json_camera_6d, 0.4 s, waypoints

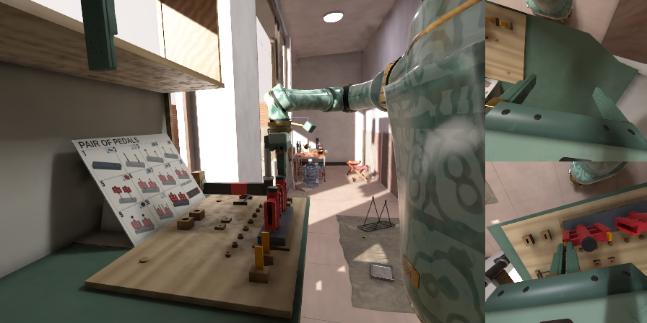R 114 36 758, 6 99 14, -29 15 -95, 4. L -129 -78 155, 5 99 13, -24 14 -96, 110. Base. Camera 1078, -5 -99 -13
{"right": {"position": [0.114, 0.036, 0.758], "rotation": [0.956, -0.016, -0.293, -0.288, 0.150, -0.946], "gripper": 0.004}, "left": {"position": [-0.129, -0.078, 0.155], "rotation": [0.971, -0.014, -0.239, -0.235, 0.140, -0.962], "gripper": 0.110}, "base": [0.000, 0.000, 0.000]}

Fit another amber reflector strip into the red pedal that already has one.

{"right": {"position": [0.114, 0.044, 0.759], "rotation": [0.956, -0.012, -0.294, -0.289, 0.148, -0.946], "gripper": 0.019}, "left": {"position": [-0.129, -0.078, 0.155], "rotation": [0.971, -0.013, -0.239, -0.235, 0.140, -0.962], "gripper": 0.110}, "base": [0.000, 0.000, 0.000]}
